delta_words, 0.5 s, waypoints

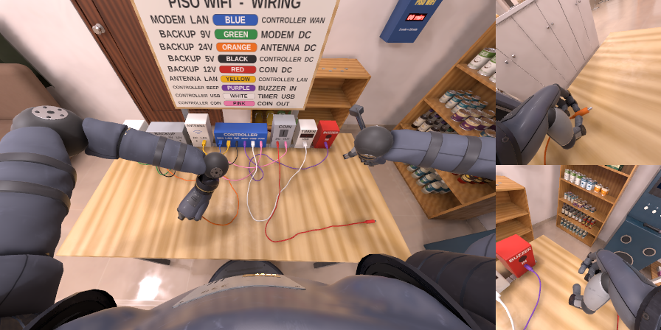R 375 460 369, -7 94 34, 98 0 21, 12, tips 17 28 106, 18 66 108, 7 43 74, -10 40 66, -22 39 60. L -191 557 207, -16 98 11, 57 0 82, 1, tips 17 -35 106, 19 -56 108, 6 -45 62, -10 -43 56, -22 -42 51. Base. Head -6 54. Camera 617, 0 81 58, 100 0 0

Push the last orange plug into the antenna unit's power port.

R right 0 open 1t499500500i500501499m500500500r500500500l500500500 L left 37 up 11 away 88 cw 22 close 1t501489494i502511493m500500500r500500500l500500500 B500500500 E499500
